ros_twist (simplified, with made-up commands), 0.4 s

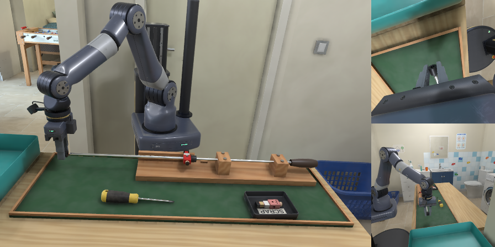R 376 -382 852, -1 0 -100, -97 24 1, 20. Base. Camera 1200 -274 1332, -86 30 -42, 29 95 8

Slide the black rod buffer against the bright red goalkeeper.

twist: {linear: {x: 0.008, y: 0.023, z: 0.001}, angular: {x: 0.00, y: 0.00, z: 0.00}}
gripper: {position: 0.000}
cmd_vel: {linear: {x: 0.000, y: 0.000}, angular: {z: 0.000}}
